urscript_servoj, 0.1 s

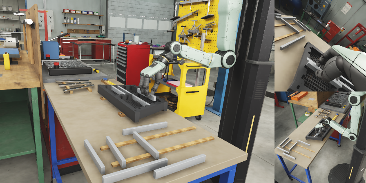R joints -14 -12 117 7 -66 -10, 478 138 94, 5 2 -100, 92 39 5, 7, tips 20 44 148, 31 70 149, 8 70 149, -13 51 67. Torso joints 815. Base. Camera 667 1161 398, -12 -95 -28, -99 11 5
servoj([-0.2359, -0.2130, 2.0502, 0.1156, -1.1495, -0.1734])
rq_move(240)
set_thumb([0.020, 0.044, 0.148])
set_index([0.031, 0.070, 0.149])
set_middle([0.008, 0.070, 0.149])
set_ring([-0.013, 0.051, 0.067])
set_torso([0.815])
set_base([0.000, 0.000, 0.0000])

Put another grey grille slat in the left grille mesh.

servoj([-0.2259, -0.2146, 2.0499, 0.1361, -1.1493, -0.1908])
rq_move(255)
set_thumb([0.021, 0.060, 0.143])
set_index([0.029, 0.062, 0.147])
set_middle([0.008, 0.061, 0.146])
